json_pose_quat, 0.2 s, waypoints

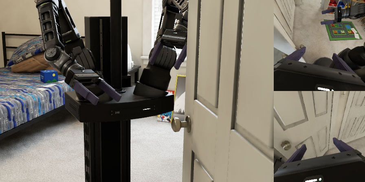R 479 -238 1017, 79 42 -44, 52 -84 13, 110. L 318 64 1092, 24 -60 -76, -90 -43 5, 110. Camera 1578 -641 1311, -88 41 -22, 42 91 1
{"right": {"position": [0.479, -0.238, 1.017], "rotation": [0.092, -0.805, -0.264, -0.523], "gripper": 0.110}, "left": {"position": [0.318, 0.064, 1.092], "rotation": [0.204, 0.798, -0.495, 0.277], "gripper": 0.110}}

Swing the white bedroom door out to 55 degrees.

{"right": {"position": [0.479, -0.239, 1.016], "gripper": 0.092}}
